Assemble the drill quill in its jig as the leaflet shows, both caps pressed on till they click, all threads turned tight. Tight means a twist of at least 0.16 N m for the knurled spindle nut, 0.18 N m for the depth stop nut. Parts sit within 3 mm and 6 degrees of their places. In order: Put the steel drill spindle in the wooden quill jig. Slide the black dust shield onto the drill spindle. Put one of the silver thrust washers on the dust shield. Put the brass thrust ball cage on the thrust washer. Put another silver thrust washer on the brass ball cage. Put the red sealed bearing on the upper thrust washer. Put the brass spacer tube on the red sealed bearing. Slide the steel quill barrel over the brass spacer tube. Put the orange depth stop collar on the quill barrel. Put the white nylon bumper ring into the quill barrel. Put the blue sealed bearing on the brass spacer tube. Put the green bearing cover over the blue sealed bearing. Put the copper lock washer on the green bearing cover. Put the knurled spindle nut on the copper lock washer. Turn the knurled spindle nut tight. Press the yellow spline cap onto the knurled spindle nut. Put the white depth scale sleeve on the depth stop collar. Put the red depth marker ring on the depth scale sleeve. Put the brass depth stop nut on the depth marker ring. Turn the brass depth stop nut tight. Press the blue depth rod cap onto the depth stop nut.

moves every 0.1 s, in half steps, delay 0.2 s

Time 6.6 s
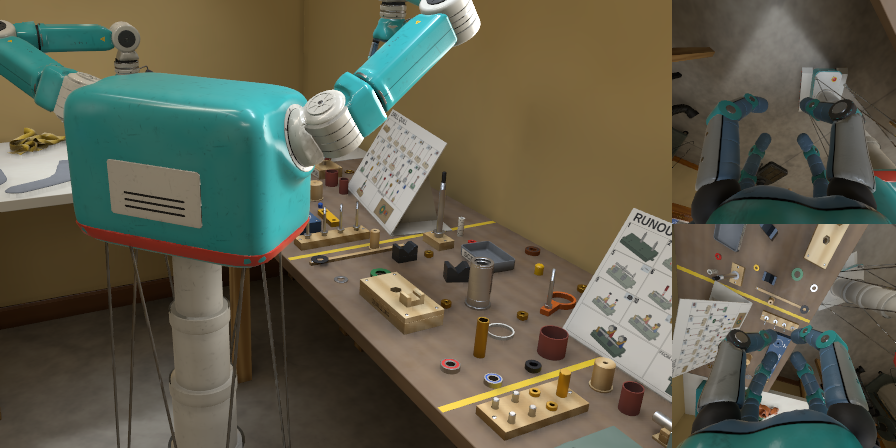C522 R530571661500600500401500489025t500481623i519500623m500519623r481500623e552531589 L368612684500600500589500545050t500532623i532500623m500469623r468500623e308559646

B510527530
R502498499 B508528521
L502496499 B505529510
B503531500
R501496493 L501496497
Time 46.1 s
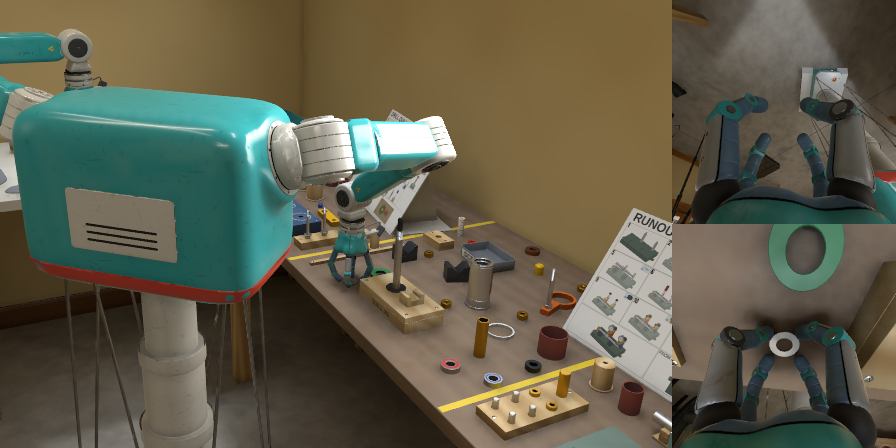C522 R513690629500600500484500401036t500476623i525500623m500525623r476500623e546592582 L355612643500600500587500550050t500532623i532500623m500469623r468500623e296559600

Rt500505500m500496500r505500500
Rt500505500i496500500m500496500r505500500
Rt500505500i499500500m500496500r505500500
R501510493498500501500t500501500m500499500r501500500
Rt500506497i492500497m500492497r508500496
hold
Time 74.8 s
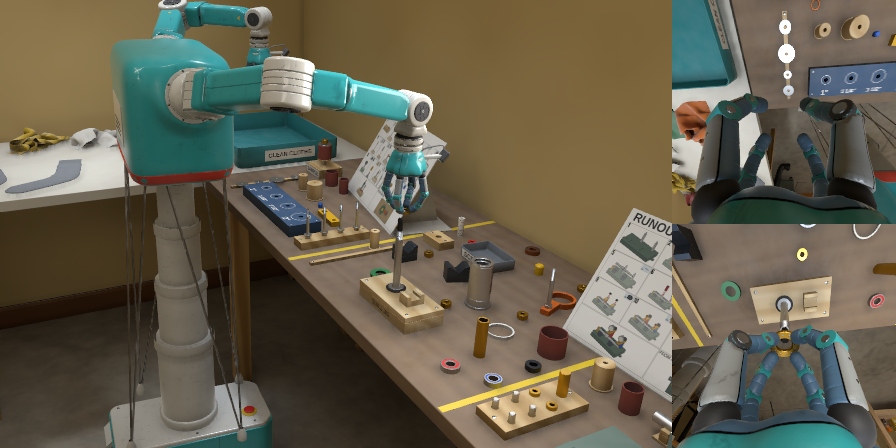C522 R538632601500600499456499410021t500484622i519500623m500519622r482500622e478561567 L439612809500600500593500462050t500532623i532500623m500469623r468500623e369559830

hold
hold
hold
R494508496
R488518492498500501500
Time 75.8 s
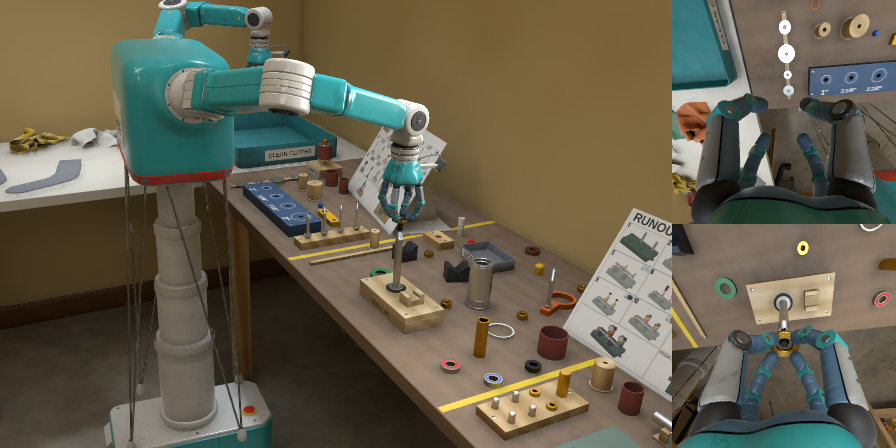C522 R536638600499600498456498410021t500484622i519500623m500519622r482500622e477563566 L439612809500600500592500461050t500532623i532500623m500469623r468500623e369559830

R497530499
R499530498
R500530500
R498530501
R497530499e510506507
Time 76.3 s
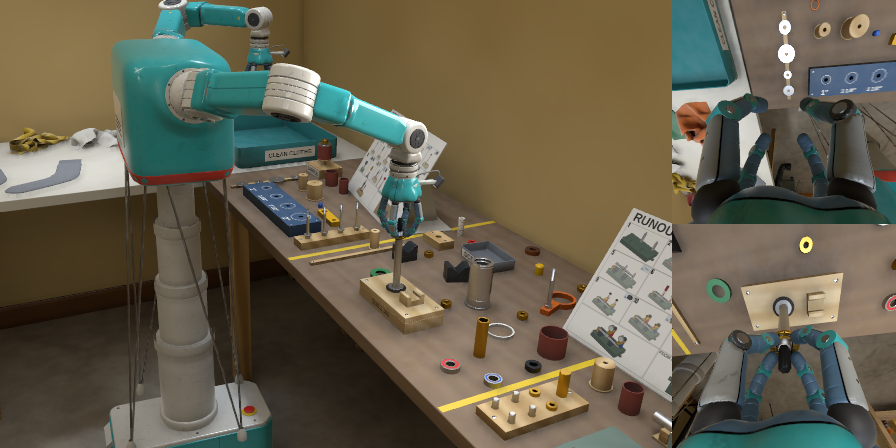C522 R536646600499600498456498410021t500484622i519500623m500519622r482500622e479566567 L439612809500600500592500461050t500532623i532500623m500469623r468500623e369559830

R497530499
R498526501
R497516499
hold
hold
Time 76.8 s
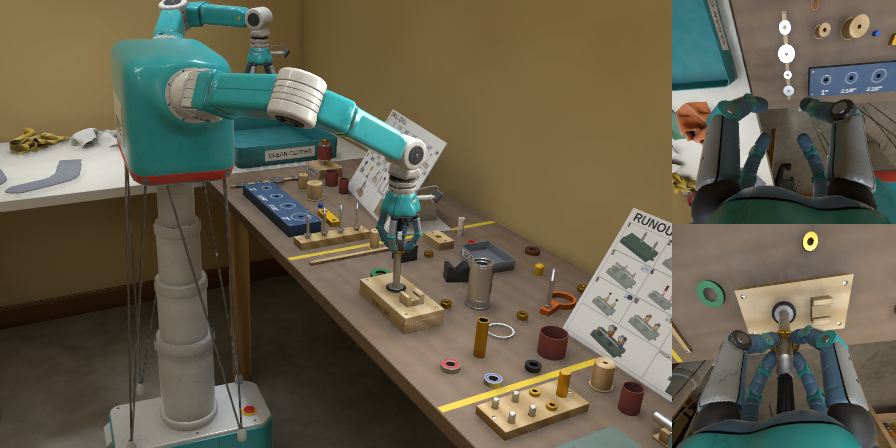C522 R536656600499600498456498410021t500484622i519500623m500519622r482500622e482568569 L439612809500600500592500461050t500532623i532500623m500469623r468500623e369559830

hold
hold
Ri469500478 L493498518500494500500t500496500i496500500m500504500r504500500
R500500500t500513492i476500486m500477486r522500487 L485496541500488500500t500496499i494500498m500506498r506500498
Rt500500498i494500496m500494496r505500496 L476496565500480500500t500487496i482500494m500519494r518500494
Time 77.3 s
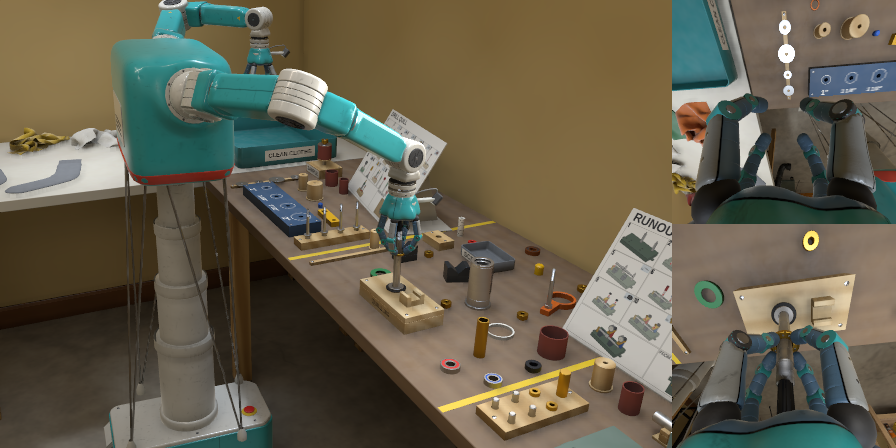C522 R536656600500600498456498410021t500484622i519500623m500519622r482500622e482568569 L439612809500600500592500462050t500532623i532500623m500469623r468500623e369559830

R497498499t500490501i507500500m500507500r492500500 L472498585500474500500t500498499i497500499m500504499r503500499
R497482499t500488502i509500501m500510501r490500502 L467498598502472499500t500491497i488500496m500512496r512500496
R497462499i510500501r489500502 L465498600502472499500t500504502i507500503m500492503r493500503
R500438500i505500501m500506501r494500501 L469496592500474500500
R498420501t500499500m500502500r498500500 L473496577500476500500
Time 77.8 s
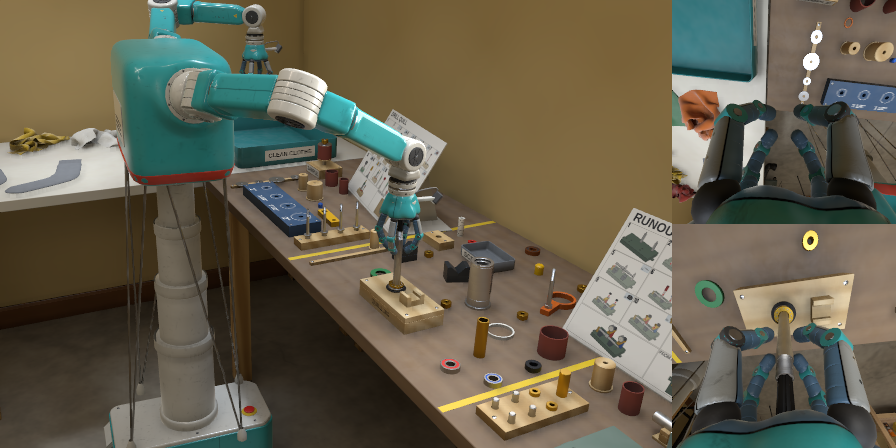C522 R536654600499600498456498410037t500474623i525500623m500525622r476500623e482568568 L432612830500600500598500482026t500521620i519500620m500482620r481500620e360557828

R495408504 L479498557500482500500
R490404511 L486498539502488499500
R473412529 L492498521
R457426547
R446442561503498501500
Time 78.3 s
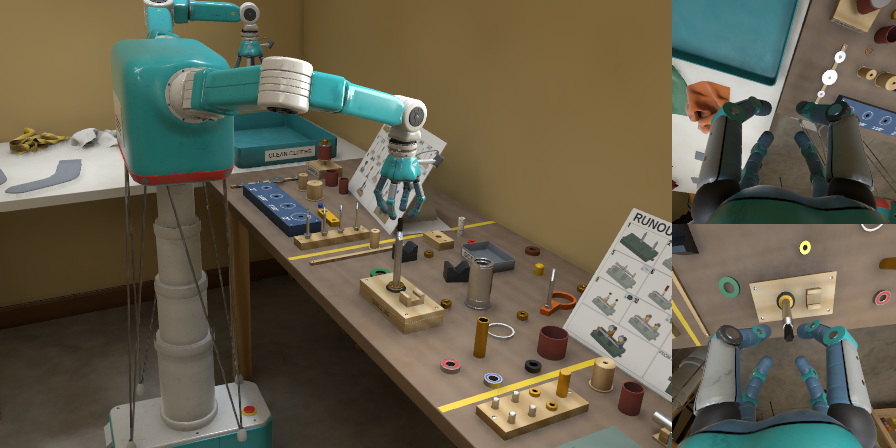C522 R535633601500600498456498410042t500472623i528500623m500528623r472500623e477562566 L427612847500600500600500499040t500527623i527500623m500473623r473500623e357557827

R441452565
R439456566500498500500
R443458564
R449462557
R457468547501498502500e507486510
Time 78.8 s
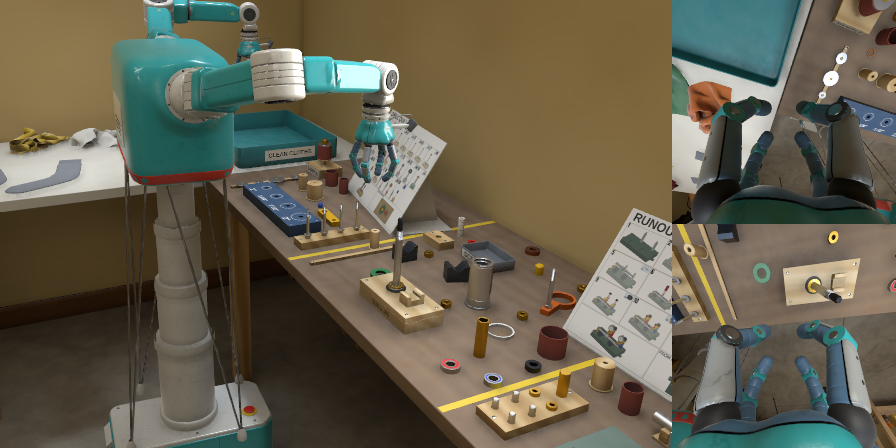C522 R520619618500600499457499410042t500472623i528500623m500528623r472500623e473557565 L427612847500600500600500499040t500527623i527500623m500473623r473500623e357557827

R467476534
R478484525
R488490512
hold
hold
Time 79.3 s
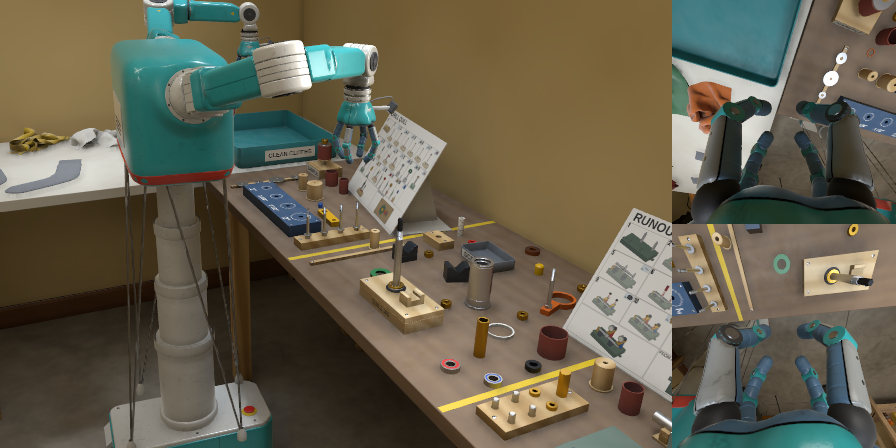C522 R511613629500600499458499409042t500472623i528500623m500528623r472500623e475555567 L427612847500600500600500499040t500527623i527500623m500473623r473500623e357557827

hold
R499498503 L498496501 B500499497
B501499490
L498498501 B501499479
R497498497 L500498500 B501498468
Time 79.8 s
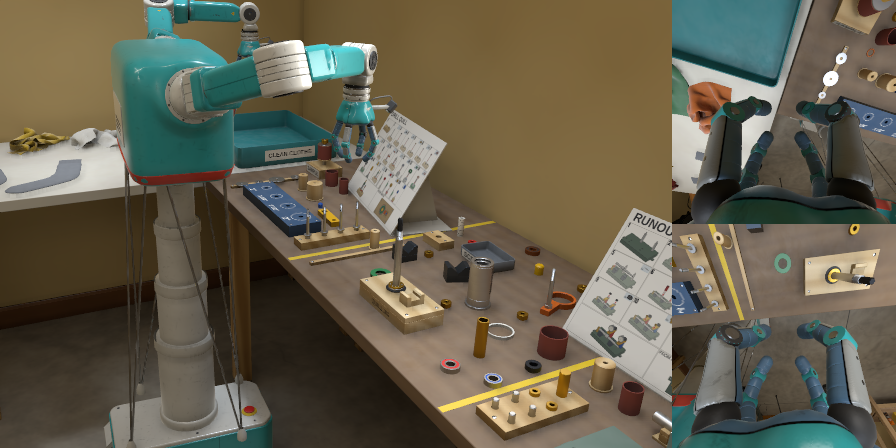C522 R511612629500600499458499409042t500472623i528500623m500528623r472500623e475554567 L428612847500600500600500499040t500527623i527500623m500473623r473500623e357557827

L499498498 B502498457
B502496448
R502500499 L504498498 B503496440
R499498498 B503494433
B503493430
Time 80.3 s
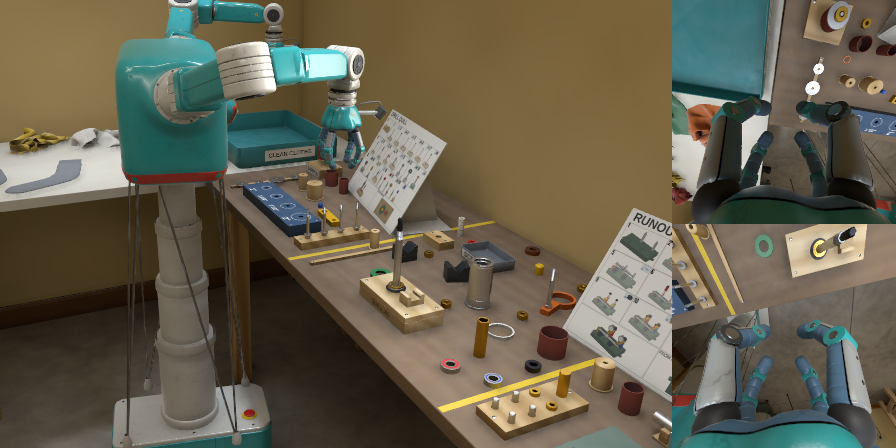C522 R502613614499600499445499416042t500472623i528500623m500528623r472500623e460554559 L452612842501600500599500484040t500527623i527500623m500473623r473500623e375557832

L500498500 B503491426
B505489423
R499498498 B505487424
B505485426
L498498501 B506483429
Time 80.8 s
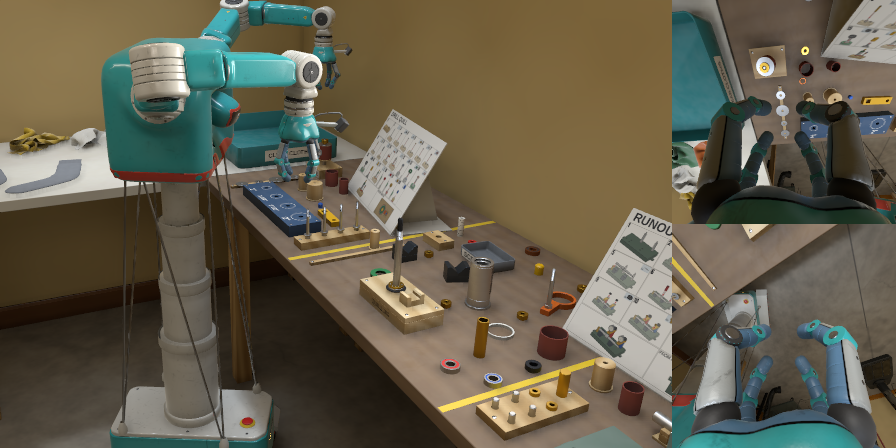C522 R479612589499600500424499435042t500472623i528500623m500528623r472500623e424554549 L494612823501600500590500457040t500527623i527500623m500473623r473500623e417557834

R500498500 B507481435
B506480443
B505479452
B504477459
L496498502 B503475466
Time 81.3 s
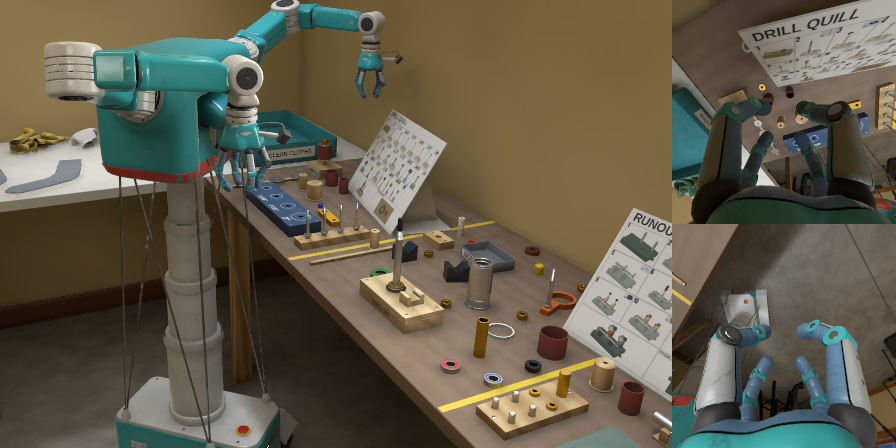C522 R453613573499600500410499457042t500472623i528500623m500528623r472500623e388554548 L529612794500600500576500435040t500527623i527500623m500473623r473500623e459557825

R502498499 B502474476
B502474484
L497498503
hold
L495496504
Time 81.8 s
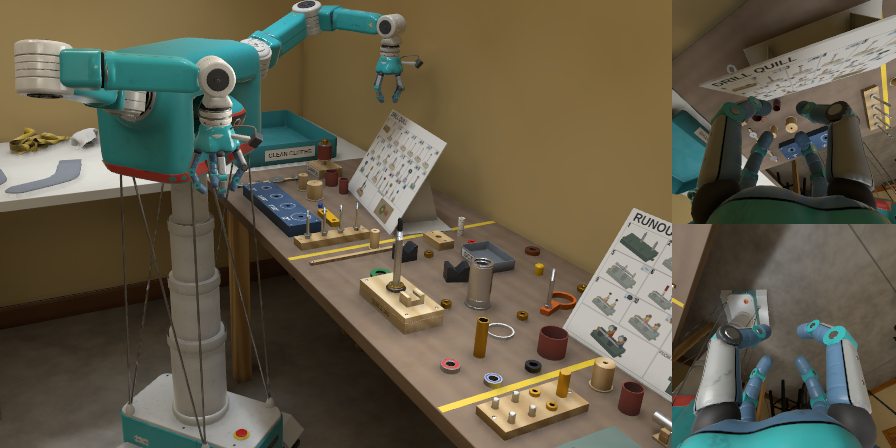C522 R443613568499600500406499467042t500472623i528500623m500528623r472500623e374554551 L541612781500600500569500428040t500527623i527500623m500473623r473500623e476557818

R498498501
hold
hold
hold
hold
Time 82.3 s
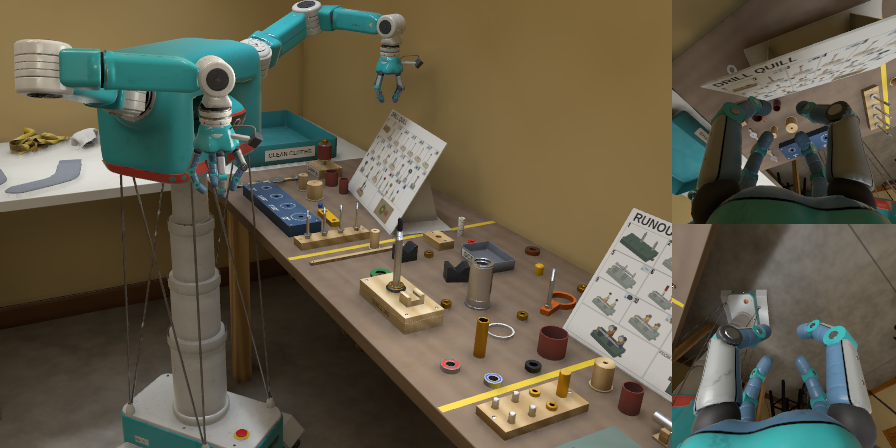C522 R443613568499600500406499466042t500472623i528500623m500528623r472500623e374554551 L540612781500600500569500428040t500527623i527500623m500473623r473500623e476557817

L500500520500496500500 B500500500
L501502541500492500500
L503506566500488500500
L503506586500486500500
R495496502 L504508599500482500500
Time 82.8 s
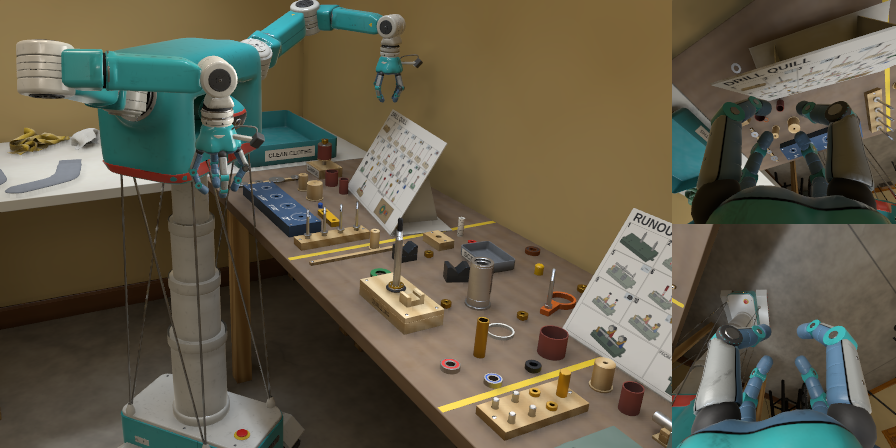C522 R444613568499600500406499466042t500472623i528500623m500528623r472500623e374555551 L541613786500600500571500430040t500527623i527500623m500473623r473500623e474557818

L508510602500480500500
R499498498 L507512604500480500500
L506516602500482500500
L505530596500480500500
R498498501 L505550581500480500500
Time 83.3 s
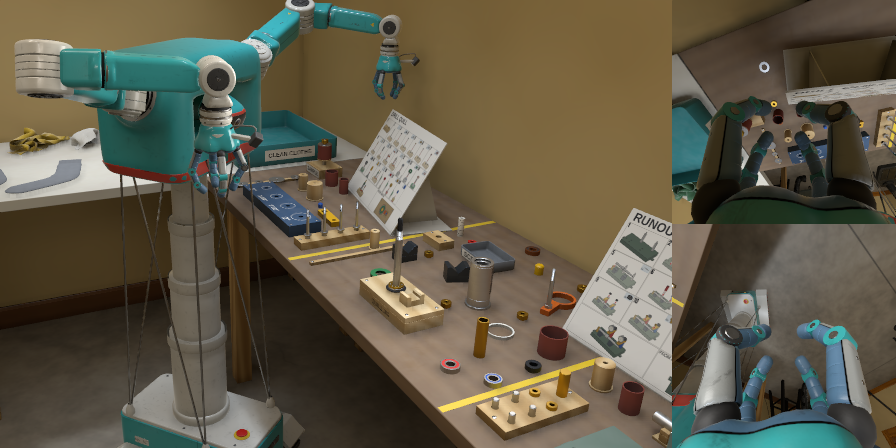C522 R443612568499600500406499466042t500472623i528500623m500528623r472500623e374554551 L542616814500600499583500444040t500527623i527500623m500473623r473500623e470555820

L505576550502482499500
L502596519502484499500
L500604504500490500500
L498604501
L496604502
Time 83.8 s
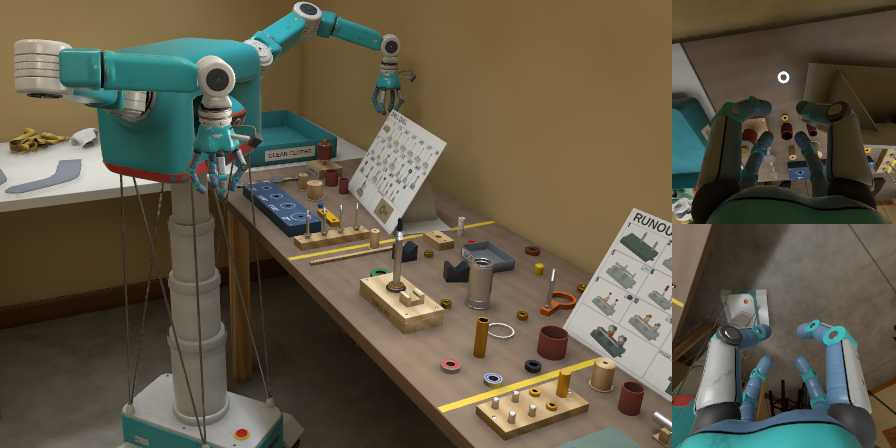C522 R443613568499600500406499466042t500472623i528500623m500528623r472500623e374555551 L543635828500600500591500458040t500527623i527500623m500473623r473500623e473560820

R501498502 L498602501
R503498501 L498594501
L498580501
L498562501e522532490
L498544501
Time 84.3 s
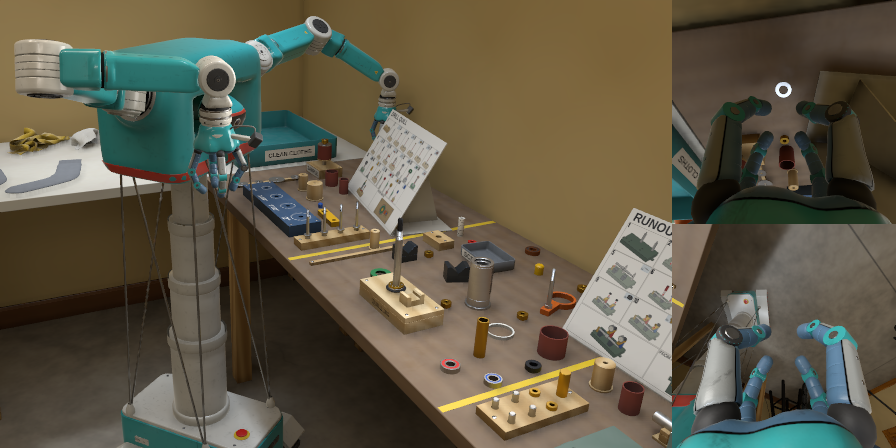C522 R443613568499600500406499466042t500472623i528500623m500528623r472500623e374555551 L543663829500600499591500459040t500527623i527500623m500473623r473500623e481571818

L500524500
L498512501
L500504500
hold
hold
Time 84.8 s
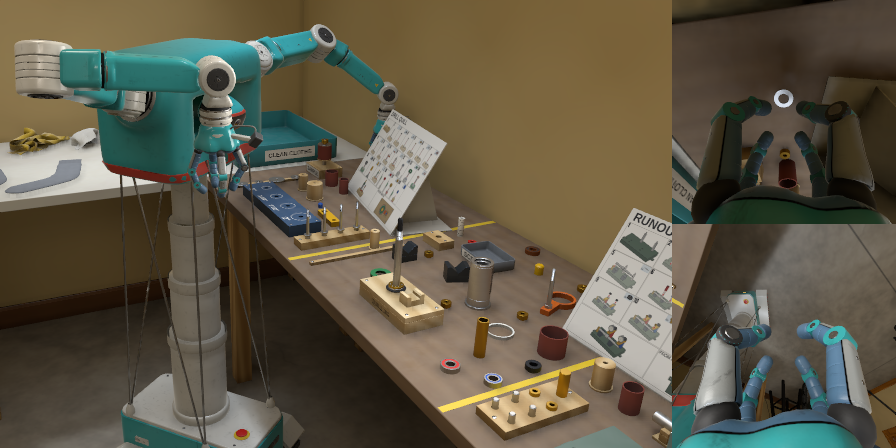C522 R443613568499600500406499466042t500472623i528500623m500528623r472500623e374555551 L543672829500600500591500459040t500527623i527500623m500473623r473500623e484576817

L496518500
L493540499
L491560500
L492570497
L493564499
